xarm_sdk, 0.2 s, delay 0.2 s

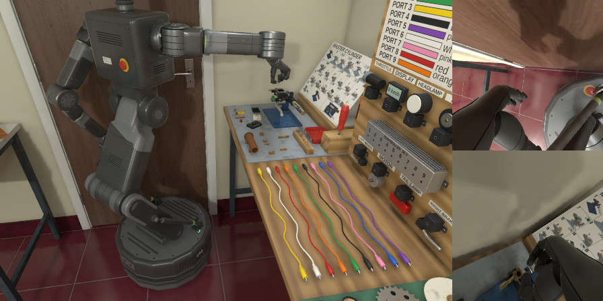R 585 -334 967, -1 0 -100, 97 -24 -1, 5, tips 18 32 107, 18 61 108, 6 43 74, -10 40 65, -21 39 59. L -70 257 531, -11 -55 -83, 5 -84 54, 96, tips 15 12 123, 21 -106 124, 4 -106 125, -13 -107 122, -28 -104 102. Base. Camera -740 -973 1484, 68 50 -54, 59 -81 0
right.set_servo_cartesian([585.0, -333.5, 966.6, -179.2, 0.1, 76.0])
right.set_gripper_position(47)
right.move_thumb(17.7, 31.8, 106.6)
right.move_index(18.4, 61.2, 107.7)
right.move_middle(6.4, 43.1, 74.2)
right.move_ring(-9.7, 39.9, 65.4)
right.move_little(-20.8, 38.6, 58.8)
left.set_servo_cartesian([-70.4, 257.5, 531.3, 146.7, 6.8, -0.9])
left.set_gripper_position(850)
left.move_thumb(15.1, 12.0, 123.1)
left.move_index(21.1, -105.7, 124.2)
left.move_middle(4.0, -106.2, 125.3)
left.move_ring(-12.5, -106.9, 121.6)
left.move_little(-28.1, -104.4, 102.2)
base.move(0.0, 0.0, 0.0)

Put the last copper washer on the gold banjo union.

right.set_servo_cartesian([583.2, -332.8, 975.8, -179.2, 0.1, 76.4])
right.set_gripper_position(48)
right.move_thumb(17.7, 31.4, 106.7)
right.move_index(18.4, 60.9, 107.6)
right.move_middle(6.5, 43.2, 74.6)
right.move_ring(-9.7, 40.0, 66.4)
right.move_little(-20.5, 38.6, 59.0)
base.move(-0.1, 0.1, 0.0)
